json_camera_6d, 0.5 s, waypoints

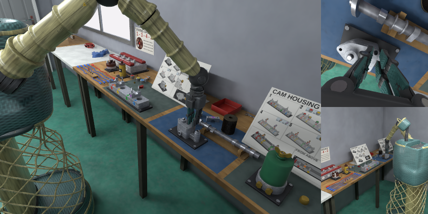R 162 68 986, -2 87 50, 73 35 -59, 17. Base. Camera 641, 2 -87 -49
{"arm": {"position": [0.162, 0.068, 0.986], "rotation": [0.684, -0.350, 0.640, 0.729, 0.352, -0.587], "gripper": 0.017}, "base": [0.000, 0.000, 0.000]}

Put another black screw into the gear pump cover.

{"arm": {"position": [0.163, 0.008, 0.952], "rotation": [0.437, -0.443, 0.783, 0.899, 0.231, -0.372], "gripper": 0.017}, "base": [0.000, 0.000, 0.000]}
